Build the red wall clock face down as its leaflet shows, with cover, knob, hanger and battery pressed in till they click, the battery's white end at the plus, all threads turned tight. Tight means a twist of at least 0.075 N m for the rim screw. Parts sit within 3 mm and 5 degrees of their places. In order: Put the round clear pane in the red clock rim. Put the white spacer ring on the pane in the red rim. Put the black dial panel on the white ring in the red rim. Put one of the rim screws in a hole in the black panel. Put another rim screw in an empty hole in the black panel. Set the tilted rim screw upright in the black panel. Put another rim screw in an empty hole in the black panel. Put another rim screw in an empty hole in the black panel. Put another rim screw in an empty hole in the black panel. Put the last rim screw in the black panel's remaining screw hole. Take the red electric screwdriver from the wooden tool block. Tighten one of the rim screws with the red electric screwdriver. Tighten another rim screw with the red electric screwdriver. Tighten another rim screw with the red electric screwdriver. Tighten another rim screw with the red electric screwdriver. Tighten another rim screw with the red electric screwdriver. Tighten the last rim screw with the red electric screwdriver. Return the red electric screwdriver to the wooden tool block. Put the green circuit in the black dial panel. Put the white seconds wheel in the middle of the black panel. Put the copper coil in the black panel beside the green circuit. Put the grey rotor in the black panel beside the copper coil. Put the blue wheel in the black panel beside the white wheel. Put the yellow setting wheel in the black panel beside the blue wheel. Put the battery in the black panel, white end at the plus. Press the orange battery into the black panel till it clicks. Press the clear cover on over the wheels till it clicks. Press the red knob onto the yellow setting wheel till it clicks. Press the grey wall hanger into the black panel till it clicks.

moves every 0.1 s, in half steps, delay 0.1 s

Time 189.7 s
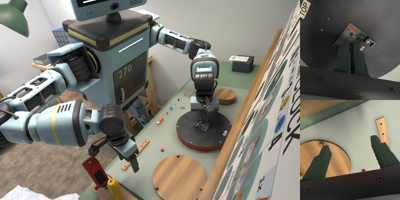C535 R459635349500600500430500571070e384565341 L538649403500600500403500524005e551593478

L499508498
L499506498
L499504498
hold
L502504499
L502506499
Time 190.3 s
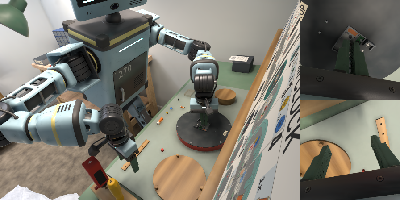C535 R459635349500600500430500571070e384565341 L538650402500600501403500524005e550593478

L500508500
hold
hold
L500504500
L500500500
hold
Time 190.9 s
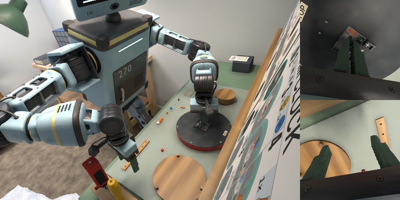C535 R459635349500600500430500571070e384565341 L538650402500600501403500524005e550594478

hold
hold
hold
L502502499
hold
L500504500
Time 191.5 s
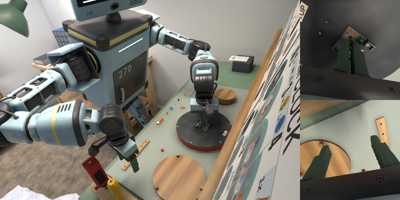C535 R459635349500600500430500571070e384565341 L538651402500600500403500523005e550594478

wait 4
L498500501
hold
L497500499
Le504494500
L500502500
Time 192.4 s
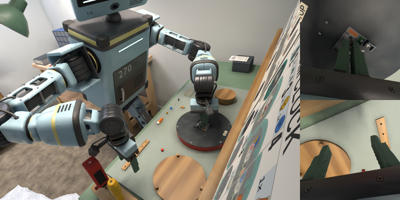C535 R459635349500600500430500571070e384565341 L538651402501600501403500524005e550594478

L500504500
L500504500
hold
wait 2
L500502500
L498506501
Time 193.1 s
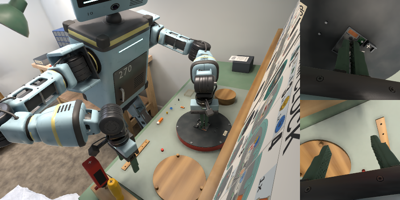C535 R459635349500600500430500571070e384566341 L538652402500600500403500524005e550593478

L497508499
L497508499
L497506499
L497504499498502501510
L497502499498502501505
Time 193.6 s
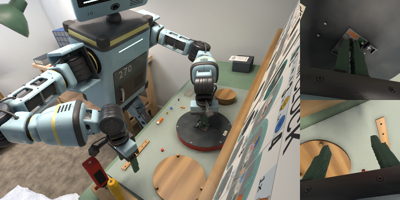C535 R459635349500600500430500571070e384566341 L538653402501600500403500524005e550594478

hold
hold
hold
hold
L501496502
L501492502
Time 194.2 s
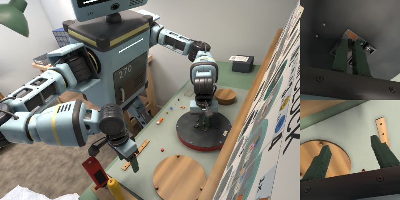C535 R459635349500600500430500571070e384566341 L538653402500600500403500524010e550594478

L500484500
L499478503500496500500
L495474518500488500500
L490476534500478500500
L482484558501462502500
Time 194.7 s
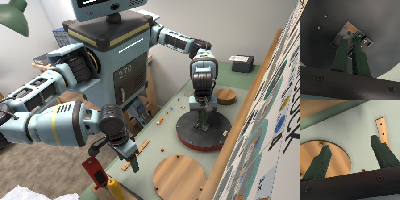C535 R459635348500600500430500571070e384566341 L537648405500600500402500518010e552593479

L474492579501448502500
L472498594500440500500
L471500599500436500510e520524577
L469504600501434502500e515524577
L470508597501434502500
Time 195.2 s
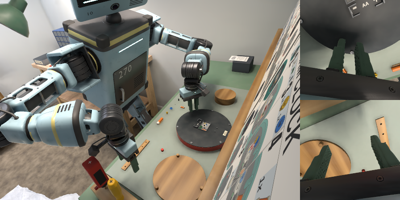C535 R459635349500600500430500571070e384565341 L529646430501600499408500462020e559599501

L470518593501436502500
L472528585501438502500
L478538569501450502500
L485538547501464502500
L492530524501480502500
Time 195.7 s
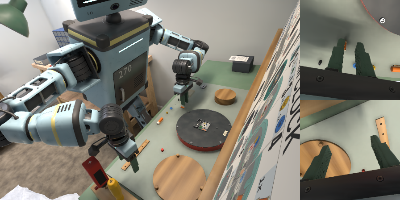C535 R459635349500600500430500571070e384565341 L523653449500600499435500424020e558607516

L495520509502492499500
L499510503
L500502500500500500500
L500500500
hold
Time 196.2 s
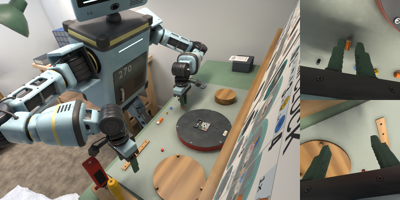C535 R459635348500600500430500571070e384565341 L522656451500600500440500420020e556609519

hold
L500506500
L503512501500498500500
L503518501
L503522501
L501520502
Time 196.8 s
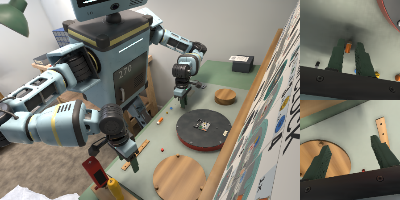C535 R459635349500600500430500571070e384565341 L522659451500600500441500419020e556610520

L500516500
hold
L500504500501500502500
L500500500501500502496
L500500500500500500500
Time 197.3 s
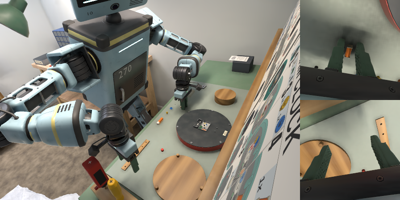C535 R459635349500600500430500571070e384565341 L522662451500600500441500419020e555612521

L500500500500500500496
L500500500500500500496
L500500500500500500496
hold
L500500500500500500497
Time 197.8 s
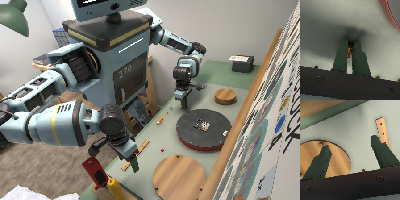C535 R459635349500600500430500571070e384565341 L522662451500600500441500419009e555612521

hold
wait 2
L500494500
L500486500
L500470496
L503454488e513478480
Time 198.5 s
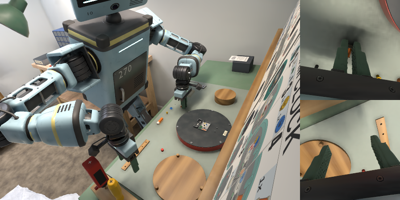C535 R459635349500600500430500571070e384565341 L522660451500600500441500419009e556611520

L509442469
L516440450
L520452428
L524466413e508456420
L528482402e502454417
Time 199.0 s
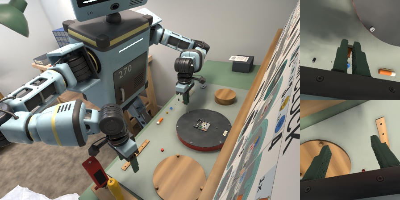C535 R459635349500600500430500571070e384565341 L526647441500600500441500419009e558605509

L530492397e487468419
L530500397500502500500
L530502397
L529508399
L526512407
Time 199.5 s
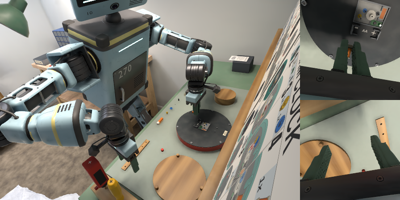C535 R459635349500600500430500571070e384565341 L534645413499600501440500420009e554596487

L521520430
L515526453
L506524477
L501518493
hold
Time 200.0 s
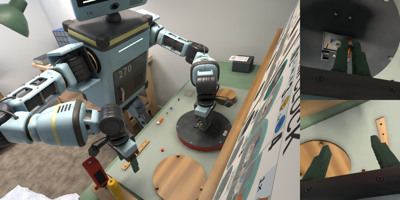C535 R459635348500600500430500571070e384565341 L538650397499600501440500420009e546595473

hold
hold
L502506499499502498500
L504510498
L505512497500502500500
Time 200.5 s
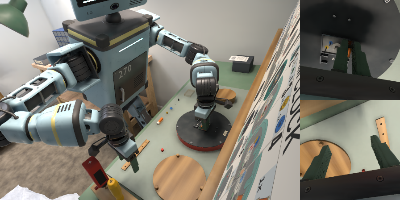C535 R459635349500600500430500571070e384565341 L539652397500600500440500420009e546595473

L504508498
L502506499
L500504500
L499502498
L500502496
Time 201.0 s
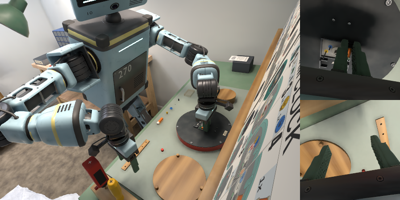C535 R459635349500600500430500571070e384565341 L539653397500600500439500421009e545596473

L501502497
L500502500
L500504500
hold
hold
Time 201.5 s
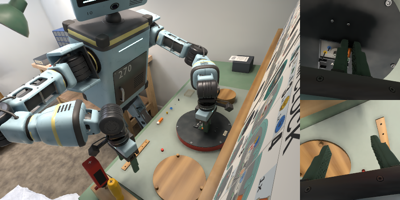C535 R459635349500600500430500571070e384565341 L539654396500600500439500421009e545596473

hold
hold
L500502500
hold
hold
L500502500500500500505
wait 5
L500498500
L501492502
L501482502
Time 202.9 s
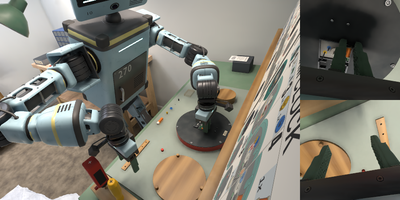C535 R459635349500600500430500571070e384565341 L539654396500600500439500421014e545596473

L500474504500502500500
L494472519500510500500
L488474539500518500500e530492534
L481482565500528500500e541498556
L475490586500536500503
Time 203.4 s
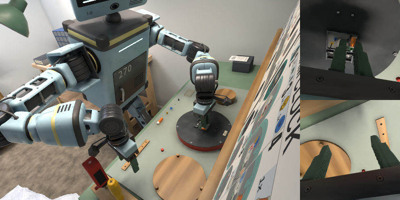C535 R459635348500600500430500571070e384565341 L538648400500600500434500425014e549595477

L471498596501542502500
L470500602501546502500
L469502604501546502500
L469502604502546499500
L469502604502546499500
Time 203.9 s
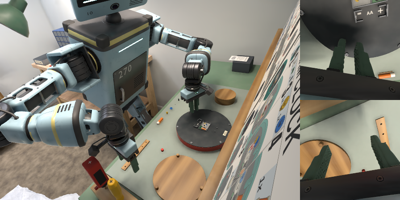C535 R459635349500600500430500571070e384565341 L530646428500600499409500459017e560597501

L469502604501546502500e520492577
L470504603501546502500
L470506602502546499500
L470516597502544499500
L472526589501542502500
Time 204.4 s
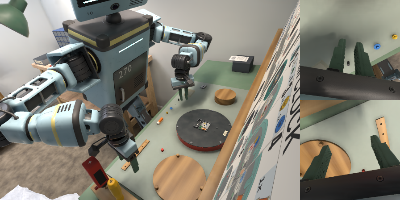C535 R459635349500600500430500571070e384565341 L522647453500600499400500497017e563596518

L480536572501536502500
L485540552500526500500
L492532529502514499500
L496520511502506499500
hold
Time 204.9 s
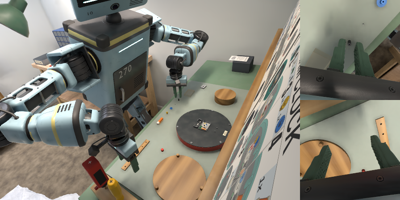C535 R459635349500600500430500571070e384565341 L517656471500600500403500525017e561598533

L500504500
hold
hold
L500504500
L500508500
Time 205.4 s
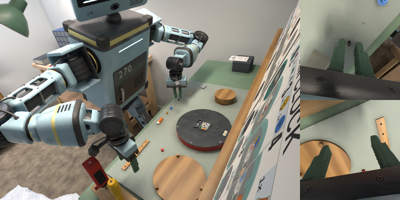C535 R459635349500600500430500571070e384565341 L517657471500600500403500526017e561598533

L500514500
L501516502
L501514502
L500510500
L500506500
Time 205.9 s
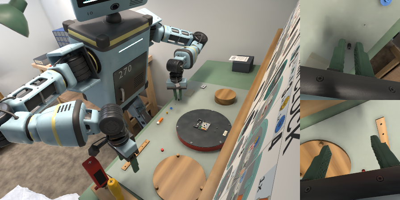C535 R459635349500600500430500571070e384565341 L517660471500600500403500526017e561600534

hold
hold
L500500500500502500496
hold
L500500500500500500497
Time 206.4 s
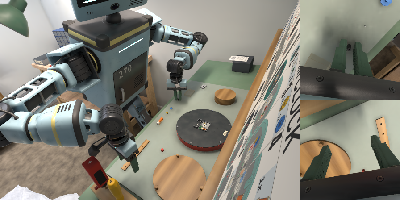C535 R459635349500600500430500571070e384565341 L517661471500600500404500526013e560600534

hold
L500500500500500500497
hold
L500500500500500500497
hold
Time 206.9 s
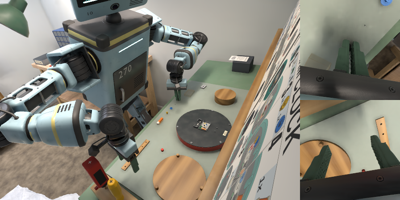C535 R459635349500600500430500571070e384565341 L517661471500600500403500526005e560600534

hold
L500500500500500500506
hold
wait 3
L500496500
L500490500
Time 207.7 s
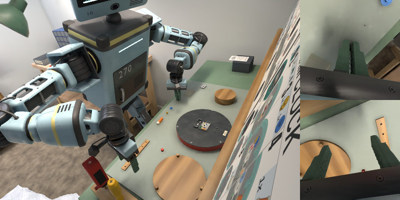C535 R459635349500600500430500571070e384565341 L517661471500600500403500526005e560600534

L500480500
L501470497
L504456485e513476480
L507446470
L515446448
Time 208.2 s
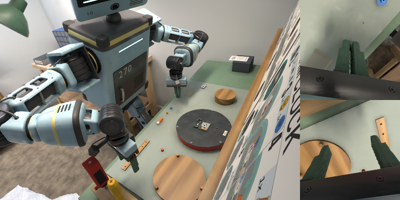C535 R459635349500600500430500571070e384565341 L517652469500600499403500526005e563595530

L521454430501502502500
L525470414
L527484405
L529494399
L530498398499502498500
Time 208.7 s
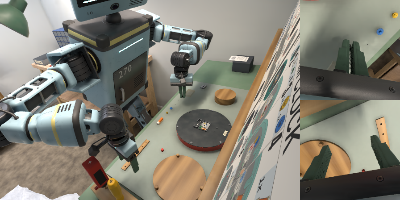C535 R459635349500600500430500571070e384565341 L523644450499600500404499527005e564592515

L529500399
L529500399
L530500398e479486426
L530500398497502499500e477484425
L529504401e470488425
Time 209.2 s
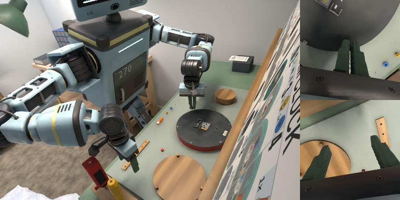C535 R459635349500600500430500571070e384565341 L532643420499600501404499528005e558589489

L527510409
L524514426
L517520447
L508520471
L504516489
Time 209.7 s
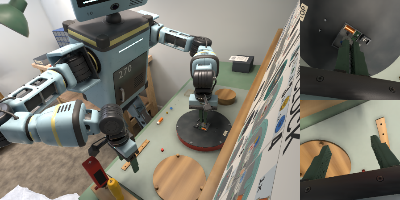C535 R459635348500600500430500571070e384565341 L537646401499600500404499529005e551589477

hold
hold
hold
L500504500
L499508498
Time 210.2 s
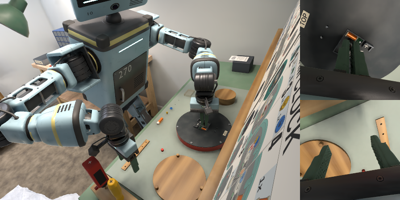C535 R459635349500600500430500571070e384565341 L538648400500600500404500529005e550589476

L499508498
L499506498
L499506498
L499504498
L501502497
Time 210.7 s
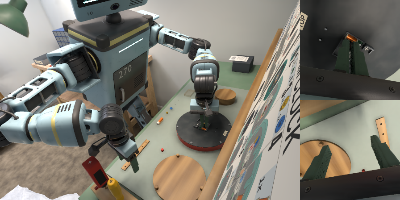C535 R459635349500600500430500571070e384565341 L538650399500600500404500529005e550590475

L501504497
hold
L501506502
hold
hold
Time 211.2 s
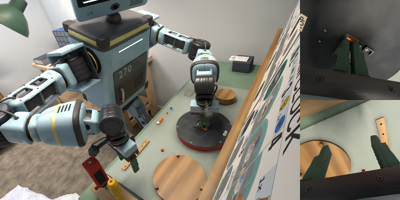C535 R459635348500600500430500571070e384565341 L538651399500600500404500529005e549591475

hold
L500502500
L500506500
L500508500
L500508500
L501506502
L501504502500502500510
